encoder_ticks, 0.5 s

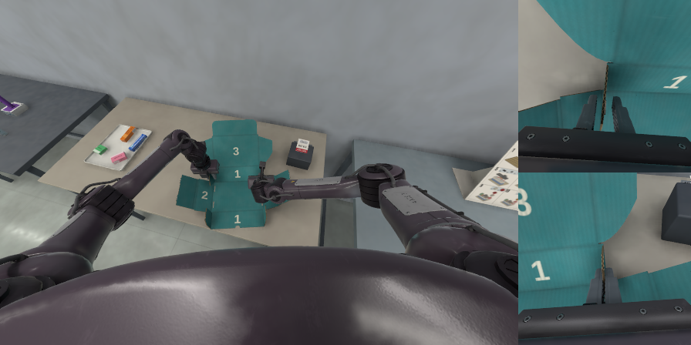R joints 53 20 -107 80 0 -61 107, 546 -34 71, 73 -4 -68, -3 -100 3, 2. L joints 45 27 -53 57 -69 -37 96, 554 205 67, 7 -4 -100, -4 -100 3, 22. Torso joints 934. Base. Camera 126 -3 789, 52 -3 -85, -5 -100 0
2651,2276,826,2953,2045,1352,3260,2,2557,2353,1442,2698,1267,1624,3141,22,934,0,0,2048

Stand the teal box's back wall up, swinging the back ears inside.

2655,2270,813,2948,2058,1347,3259,0,2559,2350,1443,2693,1261,1626,3141,0,933,0,0,2048
